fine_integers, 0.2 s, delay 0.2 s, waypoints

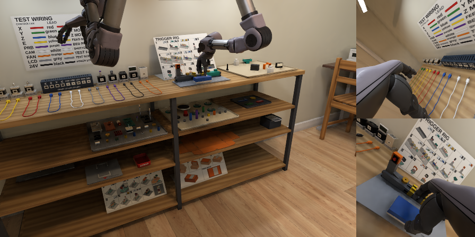R 307 -325 918, 1 0 -100, 96 -27 1, 55, tips 15 12 125, 24 82 126, 5 82 126, -11 41 64, -27 38 58. L 472 334 1141, 12 23 -97, -62 -74 -25, 96, tips 15 12 123, 26 -105 124, 5 -106 125, -16 -106 122, -40 -102 103. Base. Camera -772 635 1236, 75 -53 -39, -59 -80 -5
30742,-32525,91785,25015,18931,175,5521,1483,1151,12452,2364,8180,12577,500,8163,12560,-1143,4093,6365,-2715,3794,5756,47223,33410,114062,-27147,9764,-494,9600,1504,1199,12308,2592,-10543,12443,500,-10620,12530,-1612,-10633,12168,-3972,-10202,10318,0,0,0

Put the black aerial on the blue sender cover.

30945,-32923,92185,25061,18964,66,4997,1493,1523,12455,2364,7876,12578,500,7746,12561,-1152,4040,6556,-2726,3736,5918,47212,33418,114061,-27214,9706,-460,9600,1500,1194,12310,2592,-10540,12445,500,-10616,12531,-1611,-10632,12169,-3972,-10201,10319,-4,-9,-1
